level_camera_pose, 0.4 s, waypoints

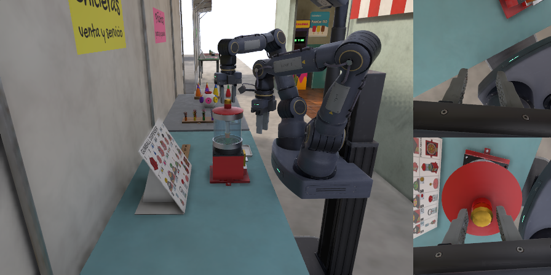R 89 271 1223, 0 100 0, 96 0 29, 41. L 206 339 1020, 0 100 1, 58 -1 82, 42. Base. Camera 641, -1 34 94, 100 2 0
R522568556500600500596500529041 L552585505500600501558499582042 B500500500

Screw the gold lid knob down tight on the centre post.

R522568556500600500540500592041
